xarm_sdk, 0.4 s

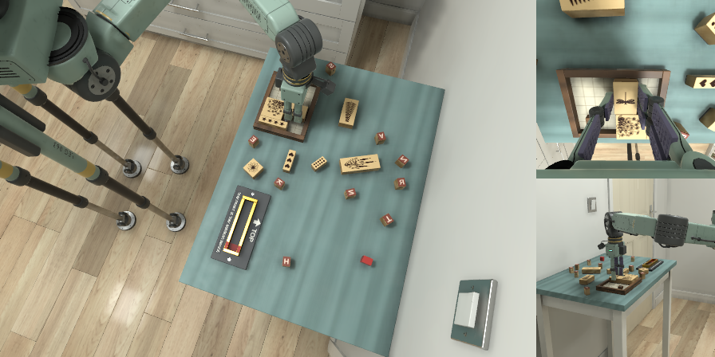R 688 -21 43, 0 -1 -100, -32 -95 1, 36. Base. Camera 656 -459 832, -5 30 -95, 100 -1 -6
arm.set_servo_cartesian([688.1, -20.7, 43.4, 179.7, 0.0, -18.9])
arm.set_gripper_position(254)
base.move(0.0, 0.0, 0.0)

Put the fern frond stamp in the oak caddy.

arm.set_servo_cartesian([688.1, -20.7, 43.9, 179.7, 0.0, -18.9])
arm.set_gripper_position(361)
